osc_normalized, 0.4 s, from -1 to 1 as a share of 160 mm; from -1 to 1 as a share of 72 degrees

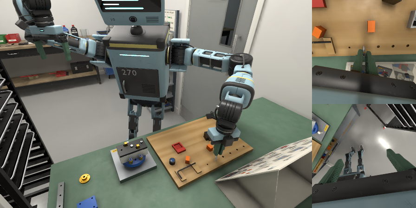R 410 -257 410, 0 0 -100, 0 -100 0, 110. L 495 458 72, 0 0 -100, -39 92 0, 9. Base. Camera 1008 296 603, -83 -16 -53, -19 98 0

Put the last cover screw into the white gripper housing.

[0.000, 0.000, 0.000, 0.000, 0.000, 0.000, -1.00, -0.001, 0.001, 0.125, 0.000, 0.000, 0.000, 1.00, 0.000, 0.000, 0.000]
